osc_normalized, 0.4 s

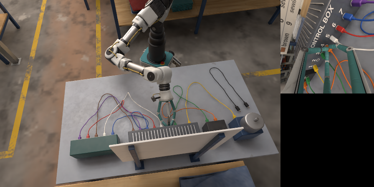R 439 -776 60, 45 -64 -62, -35 51 -78, 3, tips 0 -1 195, 11 5 199, -10 5 199. Base. Camera 506 -1121 1039, -27 40 -87, 88 47 -6

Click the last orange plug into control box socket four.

[-0.020, 0.019, 0.002, 0.000, 0.000, 0.000, 0.60, 0.000, -0.019, 0.009, 0.025, 0.025, 0.019, -0.013, 0.022, 0.013, 0.000, 0.000, 0.000]
